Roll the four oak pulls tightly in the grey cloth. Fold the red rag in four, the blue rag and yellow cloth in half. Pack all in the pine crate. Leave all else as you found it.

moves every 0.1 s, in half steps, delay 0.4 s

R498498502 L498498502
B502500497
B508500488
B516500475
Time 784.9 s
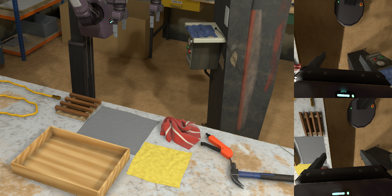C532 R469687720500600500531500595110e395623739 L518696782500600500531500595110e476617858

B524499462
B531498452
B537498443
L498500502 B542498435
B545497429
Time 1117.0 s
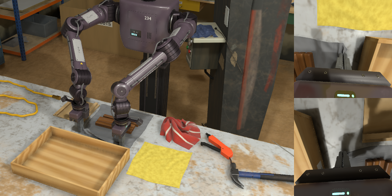C532 R427774613500600500537500593002e414665677 L479776587501600501463501407002e530670630

hold
hold
hold
hold
hold
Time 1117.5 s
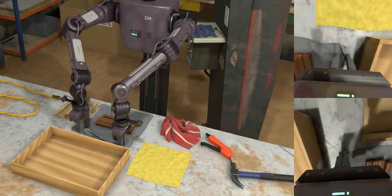C532 R427774613500600500537500593002e414665677 L479777587501600500463501407020e530671631

L504492504
L504460504
L505430509500500500540
L520444536500500500540
L538476566500500500540
L543492578500500500540
L543492580500500500540
L541494580502500500529
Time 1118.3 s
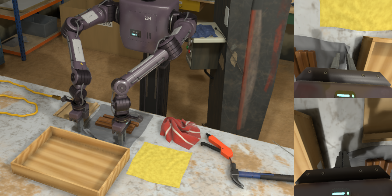C532 R427774613500600500537500593002e414665677 L480767589501600500463500407020e537662628

L541494580
L541494580
L539494574
L525496545500500500500
L510498517
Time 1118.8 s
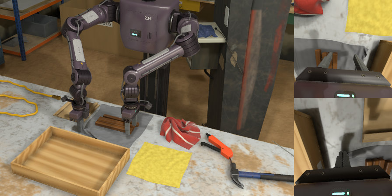C532 R427774613500600500537500593002e414665677 L491765609500600500463500407076e556659625

hold
hold
hold
L500498502
L498498502
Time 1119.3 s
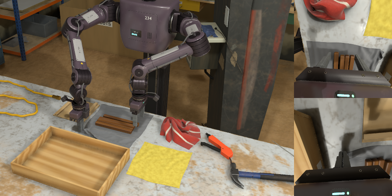C532 R427774613500600500537500593002e414665677 L498764622500600500463500407076e563659625

hold
hold
hold
L505506507500498500482
L510514515
L512516519500498500500
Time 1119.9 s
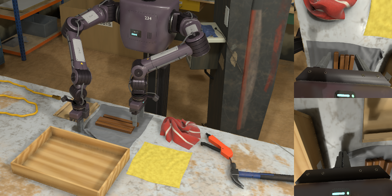C532 R427774613500600500537500593002e414665677 L498764621500600500463500407076e562659625

L512518517500496500500e496508500
L507532511
L503544506
L502538502
L500524500
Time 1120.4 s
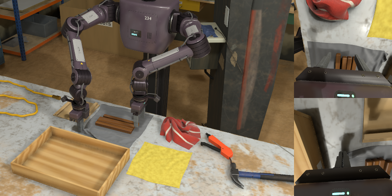C532 R427774613500600500537500593002e414665677 L499767624500600500465501406068e563660625

L500510502
hold
hold
hold
L493498505
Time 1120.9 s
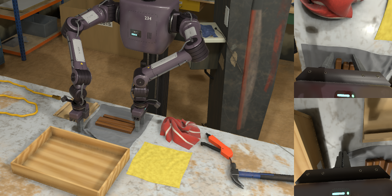C532 R427774613500600500537500593002e414665677 L500776625501600501466501406058e561665625

L485498508
L483498508
L485498508
L485498508
L485498508
L483498508
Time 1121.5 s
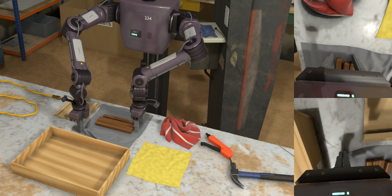C532 R427774613500600500537500593002e414665677 L498776626500600501466501406058e560665625

L485500508
L491500507
hold
L500498502
hold
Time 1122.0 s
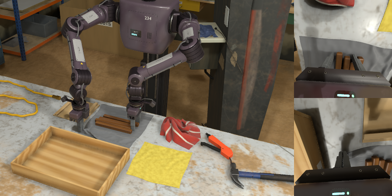C532 R427774613500600500537500593002e414665677 L493776627501600501466501406058e555667625

hold
L502498502
L504498500500500500492
hold
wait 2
L500498502498500500492
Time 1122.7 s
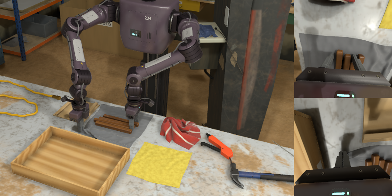C532 R427774613500600500537500593002e414665677 L493776628500600501466501406058e555667625

hold
L500500502500500500492
hold
hold
L502500504500500500492
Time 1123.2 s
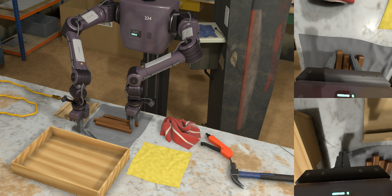C532 R427774613500600500537500593002e414665677 L493776628500600500466500406042e555667625

hold
hold
L500500502
hold
hold
hold
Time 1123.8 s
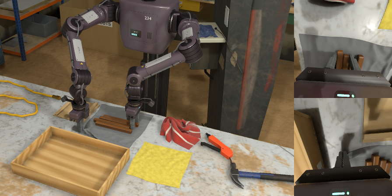C532 R427774613500600500537500593002e414665677 L493776628500600500466500406039e555667625

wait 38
L502498502
L502494502
L500488502
L498482502e494486499
L500480502
L500478502
L500476498
L500476500
L498478502
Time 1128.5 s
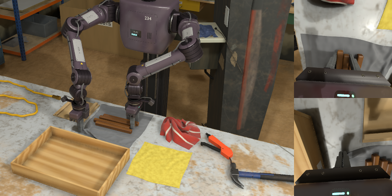C532 R427774613500600500537500593002e414666677 L493774628501600500466500406039e555664625

L498486502
hold
hold
hold
hold
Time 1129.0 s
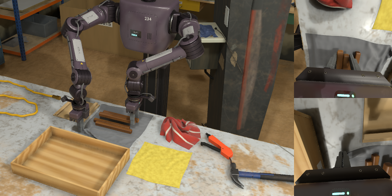C532 R427774613500600500537500593002e414665677 L493768627501600500466500406039e556661625

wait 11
L500498500
L493498489
L485500478
L483500474
L483500474
L483500474
L485500476
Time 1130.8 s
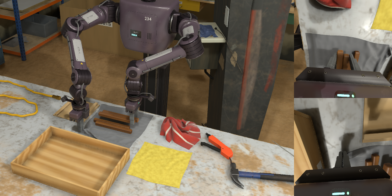C532 R427774613500600500537500593002e414665677 L492768626501600500466500406039e556662625

L492504485
L498508496500498500500
L500506502
hold
hold
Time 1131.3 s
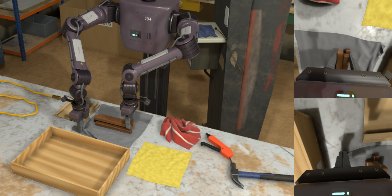C532 R427774613500600500537500593002e414665677 L487769618501600500466501406039e550663625

L502498502
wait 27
L500502502500500502461
L500504502
hold
L502498502500500500513
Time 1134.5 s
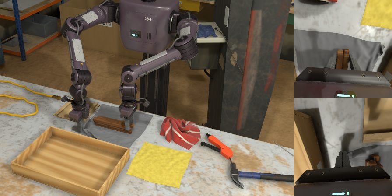C532 R427774613500600500537500593002e414665677 L487770618501600500466501406039e550664625

hold
hold
hold
hold
hold
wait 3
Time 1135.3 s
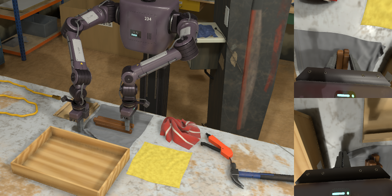C532 R427774613500600500537500593002e414665677 L487771618501600501466501406039e550664625

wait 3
L500496502
L504482502
L508466499
L512460499e512472499
L512462499
L506478501
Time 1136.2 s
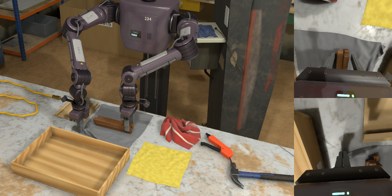C532 R427774613500600500537500593002e414665677 L487770617501600501466501406052e551663625

R500500504 L502494502
hold
hold
L496502468498502500472
L493506436
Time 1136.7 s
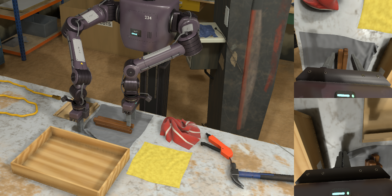C532 R427774613500600500537500593002e414665677 L489763617501600501466501406052e554658625

L491508424500502500500
L489508425500504500500
L489506425500504500500
L490506431
L495502458498502502500
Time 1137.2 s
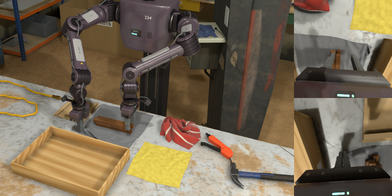C532 R427774613500600500537500593002e414665677 L488764605501600500465501406044e550660625

hold
hold
hold
hold
hold
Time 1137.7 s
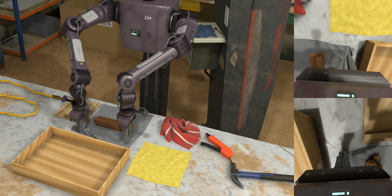C532 R427774613500600500537500593002e414665677 L485766591500600501463501407024e543662626

L499510492500488498496
L498520484500474498500
L498524480500470500500
L497522478500472500500
L498522480500472500500
L498522484498472500500
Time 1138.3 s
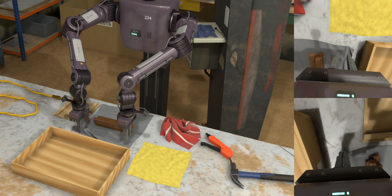C532 R427774613500600500537500593002e414665677 L485766590501600500466500406024e542663627

L499524490498482500500
L500524498
L502518504
L502510504
L504504504
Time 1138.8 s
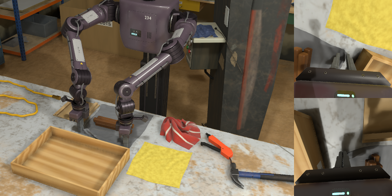C532 R427774613500600500537500593002e414665677 L484774584501600501495501400020e534673630

hold
hold
L504502504500500500496
hold
hold
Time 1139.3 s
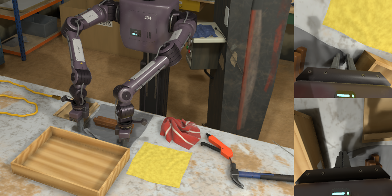C532 R427774613500600500537500593002e414665677 L484777583501600500496500400020e532675630

hold
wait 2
L505502506500500500496
hold
hold
L504502504500500500497
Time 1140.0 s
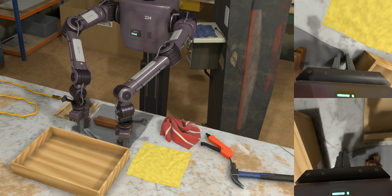C532 R427774613500600500537500593002e414665677 L484777583500600500496500400016e532675630

hold
L505502506502500500497
hold
L504502504500502500497
hold
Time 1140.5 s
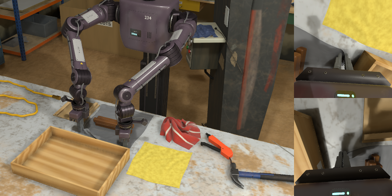C532 R427774613500600500537500593002e414665677 L484777583500600500496500400008e533675630

hold
L505502506500500500506
hold
hold
hold
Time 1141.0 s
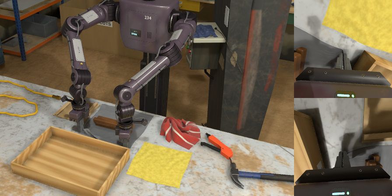C532 R427774613500600500537500593002e414665677 L484777583500600500495500400002e533675630

hold
hold
hold
R501490506500502500500 L507486511
R501480508 L510470519500502498500e517472490
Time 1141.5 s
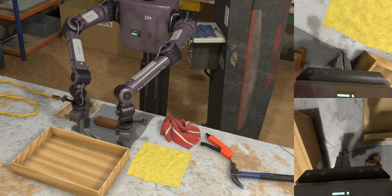C532 R427774613500600500537500593002e414665677 L484777583500600500495500400002e533674630

R501476510500502500500 L510458521500504500500
R501476512500504500500 L508456521
R503476510 L510458519500502500500
R501476510500502500500 L510462519500504500500
R504478516500504500500 L511466523500504500500
R506478521500504500500 L513468527500504500500
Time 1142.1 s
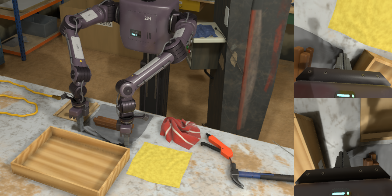C532 R427770615500600500539500592002e412662678 L486770587500600500493500400002e540667627

R505476524500504500500 L513470529500504500500
R507476523500504500500 L515472528502504500500
R507478523502506500500 L515470526502506500500
R506478521 L513472527500506500500
R507482525500504500500 L514480531
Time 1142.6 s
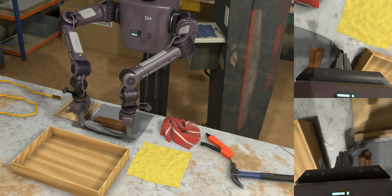C532 R428764618500600500541500591002e408659681 L488762592500600500490500400002e547662626

R509488529500504500500 L516486536500504498500
R510490531500504500500 L517488538500506500500
R510490531500506500500 L516488536500504500500
R512490531e491492509 L518490534500504500500e516488502
R512492531500504500500e493490509 L518492536502506500500
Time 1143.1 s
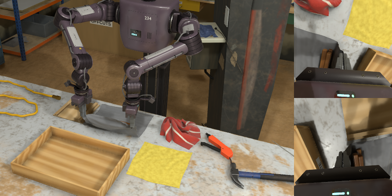C532 R430759624500600500546500589002e404655685 L492755600500600500486500401002e555657625

R509498529500504500500 L516500536502506500500
R509504527500504500500 L514508537500506500500
R509508527500506500500 L514512535500506498500
R509508525 L514512533500506498500
R506504515 L510506521
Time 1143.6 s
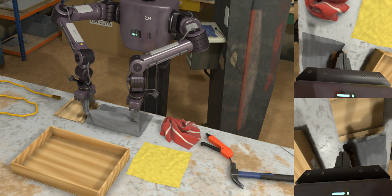C532 R433757632500600500549500587002e400653689 L496753609500600501481501402002e562654625

hold
hold
R500500502 L502500502
R500500504 L502502504500502500500
R503506508500502500500 L505510511500504500500
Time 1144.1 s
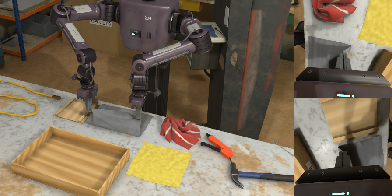C532 R434759637500600500552500585002e397654691 L499755616501600500477501403002e565656626

R506512513 L508518519500506500500
R506516517500502502500 L510522521500506500500
R504516516500504502500 L510522519498506500500
R503514512 L508522515500506500500
R503514508500502500500 L505522509500506500500
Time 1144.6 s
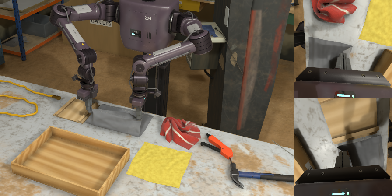C532 R435761638500600500553500585002e397655691 L499758618500600501474501403002e566657626

R503514506500502500500 L503522508
R500512504500502500500 L503520506500504498500
R500506504 L504512504
L502504504
hold
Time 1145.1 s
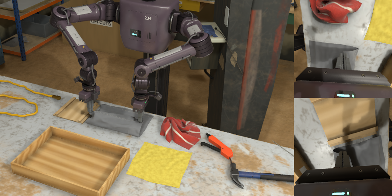C532 R436765641500600500555500584002e397657691 L501764622500600501469501405002e566660625

hold
R500500502500500500520 L502498502500500500520
hold
hold
hold
hold
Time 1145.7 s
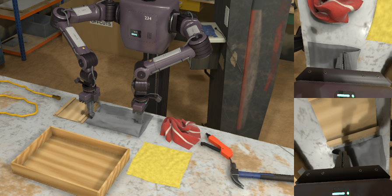C532 R436766641500600500555500583002e397658691 L501766622501600501468501405002e566661625

hold
hold
R500498502
hold
hold
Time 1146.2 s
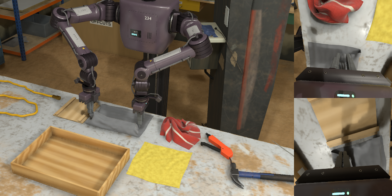C532 R436766641500600500555500583002e397659691 L501766622501600501468501405022e566661625

hold
hold
hold
hold
hold
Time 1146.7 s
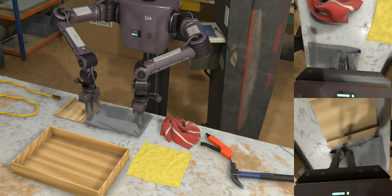C532 R436766641500600500555500583022e397658691 L501766622501600501468501405022e566661625

hold
R500496502
R500484502 L502486502
R500472502 L502474502
R500466504 L502468502
R498468504 L502470502
R498480502 L502480502
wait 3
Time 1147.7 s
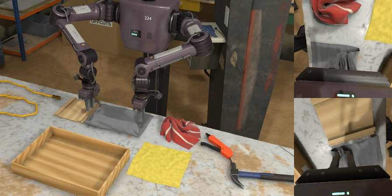C532 R436760641500600500555500583022e396656693 L501761622501600501468501405022e567659625

hold
L502498502
R502500504 Le494492501
Re504498496
hold
hold
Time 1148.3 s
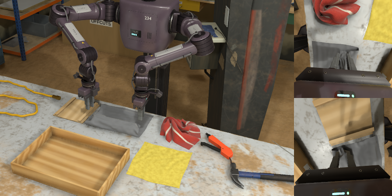C532 R435759641500600500555500583022e396655693 L501759622501600501468501405022e567658626

R500500504
hold
R505500511500492500500 L503500510498508500500
R511506527500478500500 L511506523498520500500
R517510538500466500500 L516510532500528500500
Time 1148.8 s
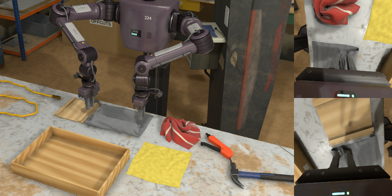C532 R436759641500600500555500583022e396655693 L502759622501600501468501405022e567656626

R517510542498462500500 L516510536500530500500
R517510542500462500500 L516510534500532500500
R517512540500464500500e498496502 L516512534500532500500
R517512540500464500500e504494498 L516512534500530500500
R517510540500464500500e498498502 L516512534500530500500
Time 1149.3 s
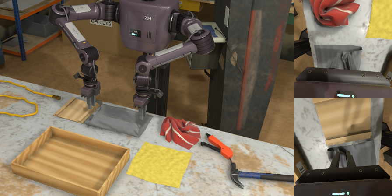C532 R438761647500600500539500592022e394655695 L504761627501600500454500411022e569656626

R519510542500464500500 L516510534500532500500
R517512542500462500500e493516507 L516510536502532500500
R517510540500462500500e493524507 L516510534500530500500
R517510540500464500500 L516510534500530500500
R517510542500464500500 L516510534500532500500
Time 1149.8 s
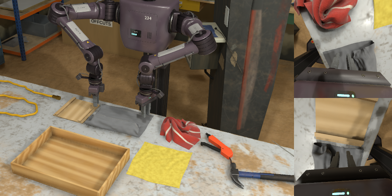C532 R442764658500600500505500600022e394654696 L508765636501600500429500429022e570657626

R517512542500464500500 L516512534500532500500
R514508531500472500500 L511508527500524500500
R508504515500486500500 L506504513
L502500504500502500500
hold
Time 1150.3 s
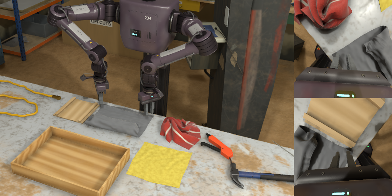C532 R447767668500600500473500596022e392657697 L512767644501600500413501451022e571658626

hold
hold
R500502504500516500500 L503504506
R503508508500532500500 L503508512
R503510508500538500500 L504510514
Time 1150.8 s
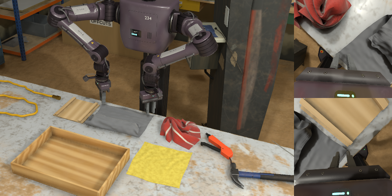C532 R448769672500600500460500592022e392658697 L513769647501600500408501461022e571659626

R503510508500538500500 L503510512
R505510507500538500500e502512496 L503512512
R505510507500538500500e502510496 L504510514
R505510509500538500500 L503510512
R503512508500534500500 L503512512
